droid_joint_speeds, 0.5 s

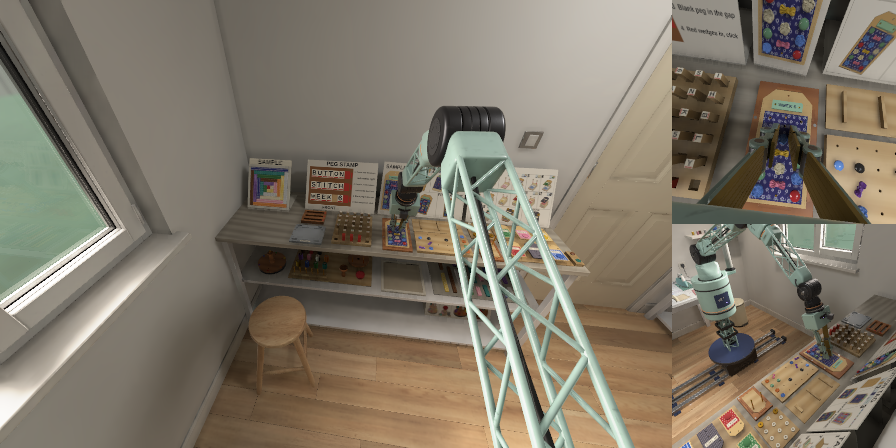R joints -4 64 70 -4 24 7, 1134 60 48, 39 0 -92, 0 -100 0, 20. Torso joints 176. Base. Camera 67 222 821, 80 11 -59, 14 -99 0

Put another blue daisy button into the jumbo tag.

[0.00, 0.00, 0.00, 0.00, 0.00, 0.00, 0.80, 0.000, 0.000, 0.000, 0.000]
